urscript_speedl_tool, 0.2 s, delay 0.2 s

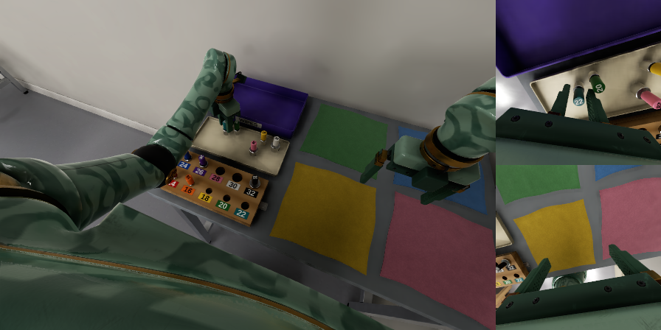R 305 396 185, 0 100 0, 92 0 -40, 110. L -73 533 479, 0 100 0, 60 0 -80, 31. Base. Camera 578, 0 86 52, 100 0 0

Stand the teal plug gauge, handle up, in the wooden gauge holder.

speedl(in_tool([0.000, 0.000, 0.000, 0.00, 0.00, 0.00]), a=5) # right
rq_move(0) # right
speedl(in_tool([0.000, 0.001, -0.004, 0.00, 0.00, 0.00]), a=5) # left
rq_move(196) # left
set_base([0.000, 0.000, 0.00])
